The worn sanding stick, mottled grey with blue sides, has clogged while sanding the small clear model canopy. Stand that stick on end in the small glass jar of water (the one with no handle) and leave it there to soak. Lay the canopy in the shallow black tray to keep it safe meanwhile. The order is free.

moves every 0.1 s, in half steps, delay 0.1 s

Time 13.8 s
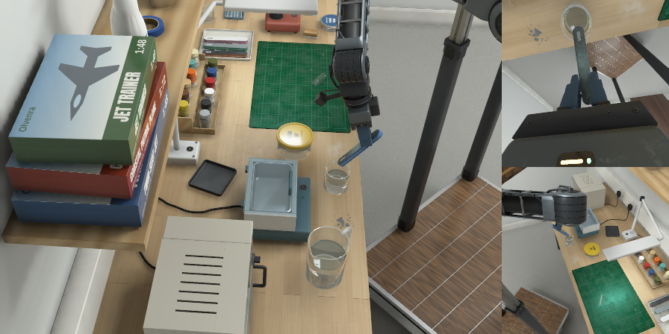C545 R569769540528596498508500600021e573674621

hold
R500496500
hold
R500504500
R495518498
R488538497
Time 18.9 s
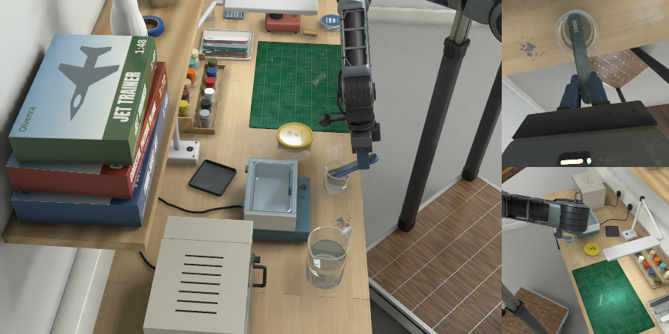C545 R570788539518598499511499599021e570687618

R503498501498500501497
R501498502498500501497
R501496502500500500497
R502496499500500500497
R502496499500500500497
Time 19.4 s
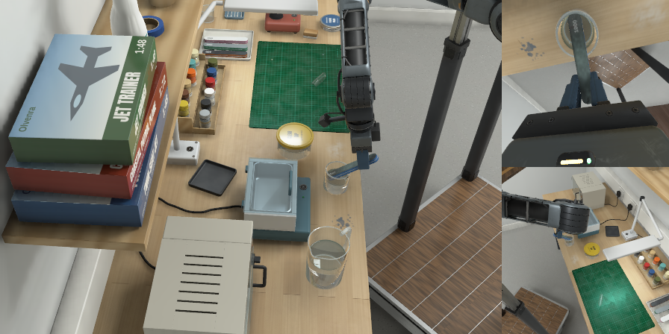C545 R570788539519598498511500599021e570687618

R502498499500500500497
R503498501501500502497
R503498501501500502497
R501496502500500500497
R500496500499500498497
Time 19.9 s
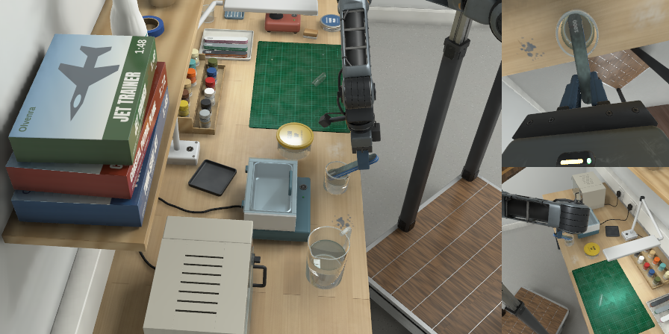C545 R570788539518598498511500599021e570687618

R500494500500500496497
R498492501500500491497
R494492501497500484497
R492494501498500481497
R492498501498500481497e490508492
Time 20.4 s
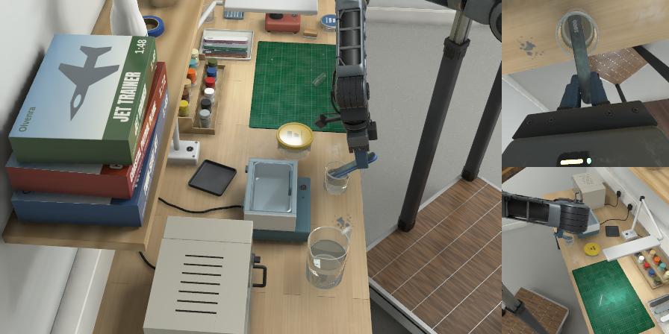C545 R569787539527596497511500599021e569688618

R492500501499500483497
R494500501499502487497
R496500500499500492497
R498500501500500496497
hold
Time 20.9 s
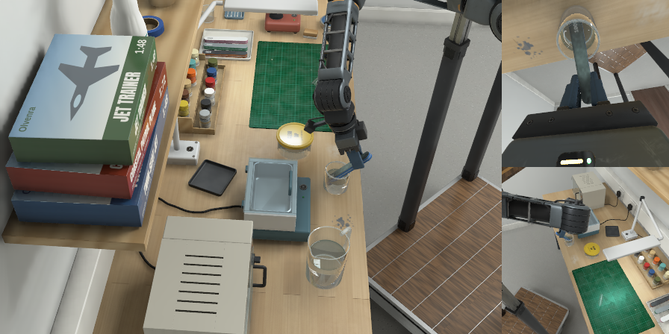C545 R567788539539592496511500599021e568690616

R503498501500500500497
R503496501500500500497
R503496501500500500497
R500496500500500500497
R500498500500500500522
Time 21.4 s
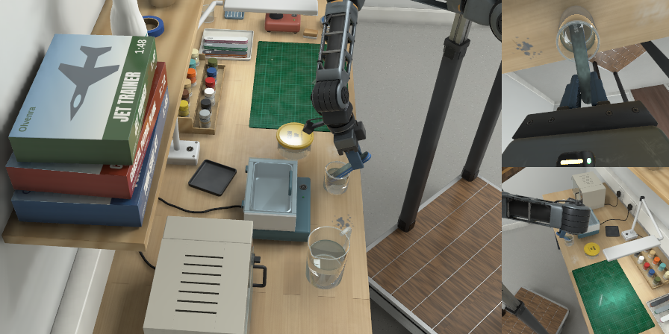C545 R567788539539592496511499599021e568690616

hold
hold
hold
hold
hold
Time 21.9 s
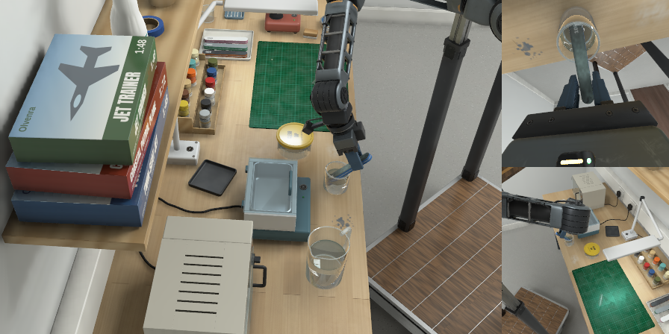C545 R566788539539592496511499599032e568690616

hold
hold
hold
hold
hold
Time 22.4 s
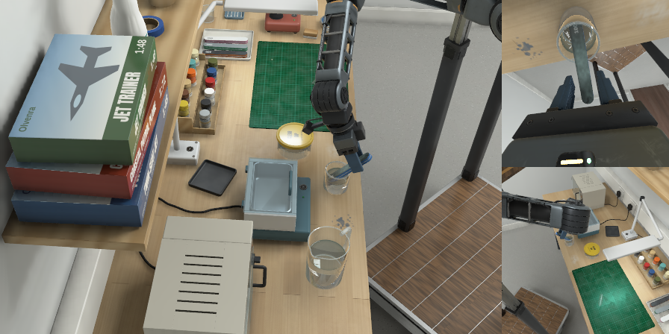C545 R566788539539592496511499599043e568690616

R498482501
R494468501499502498500
R492458501498508495500
R494454501497512488500e507482510
R496460502496520482500
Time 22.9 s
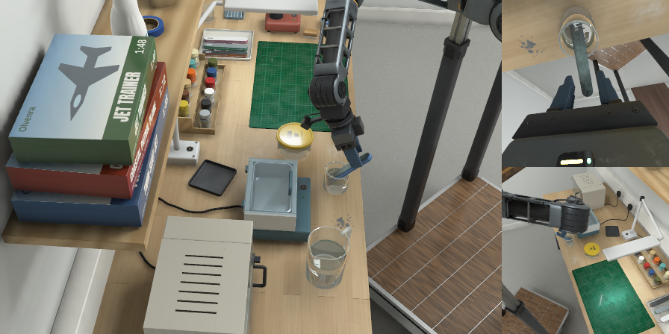C545 R565783539541591495513500599043e569688617

R499468503495526478500
R498474505494530477500
R497474508493532479500
R497474512493534484500e532510532
R497474517493534485500e535500534
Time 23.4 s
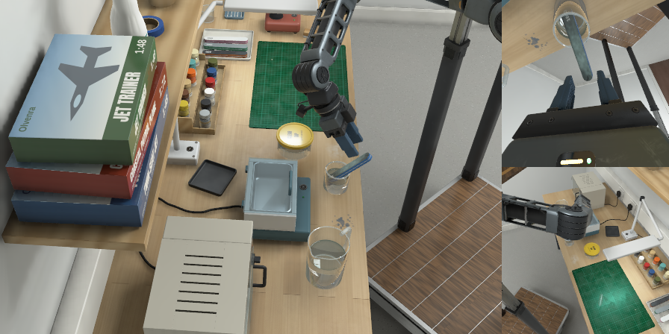C545 R564775540554582479536500593043e574689623

R494478520495536489500
R492482526495538494500
R493486532497538497500
R494490536499538498500e557494542
R495494537501536502500e554488537
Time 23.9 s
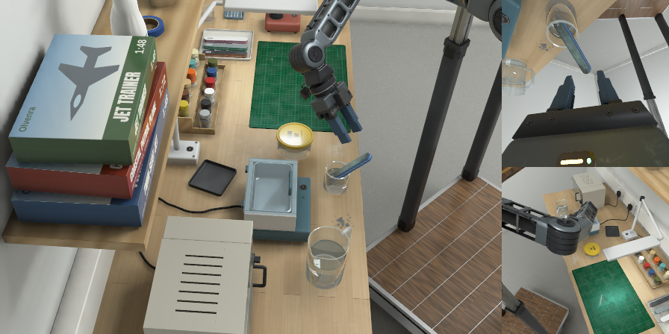C545 R561770547550576458565500576043e587690634

R495500542503536503500e559484539
R496506548506538504500e563486537
R497512552507538506500e561488534
R498516554510536507500e560480530
R499520555511536506500e558482526
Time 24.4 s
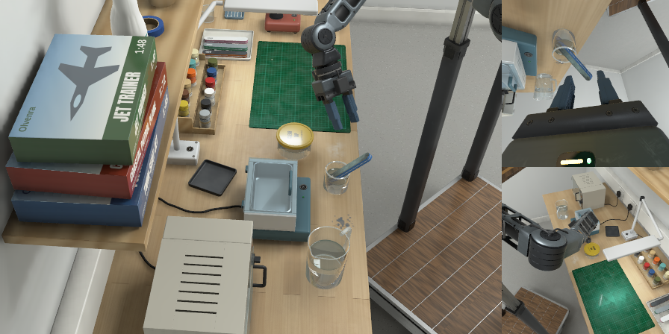C545 R559771559531578446587500550043e602686644

R501524559511536506500e554480522
R500528564513536505500e550480519
R502528567515534504500e542476514
R503532569517534503500e533476509
R503536573516534501500e530478508
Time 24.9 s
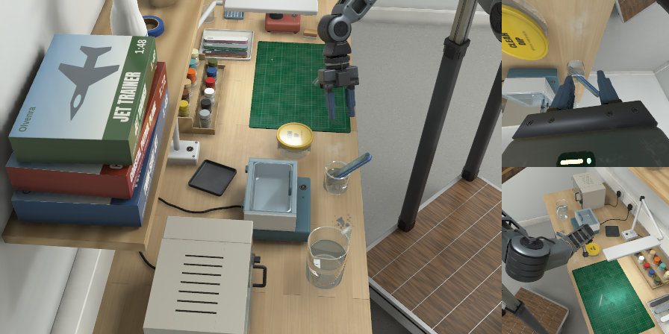C545 R558778575510585449598500519043e616681649

R503536578516536501500
R502536582518536501500
R503538584519534498500
R503538589519534498500e520496504
R503536593519534498500e517502503
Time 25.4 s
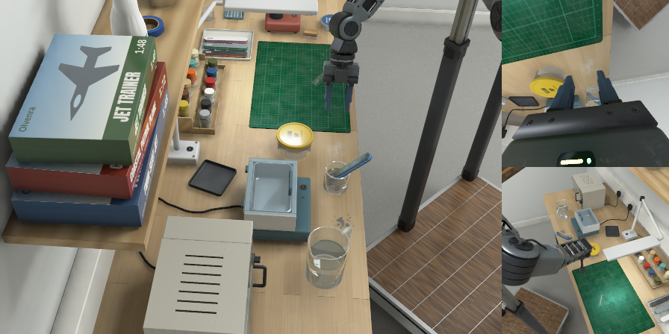C545 R558789596495592462599500487043e622677651

R501534598516534497500e510498502
R500532606515534495500e500496500
R497528609516532493500
R495522610515530493500
R491514612513528494500
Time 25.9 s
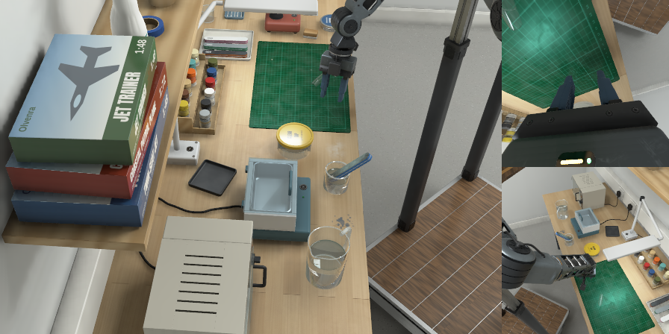C545 R558799622490597478590500457043e625677652

R491508612513526494500e496510500
R487500607511518495500e493508499
R486496594507512497500e496516500
R488494569504506498500
R491494544504500498500
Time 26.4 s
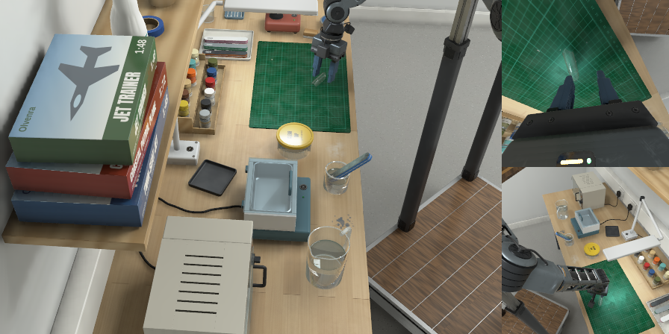C545 R554801652491599489579500439043e625683652

R497494521
hold
hold
hold
hold
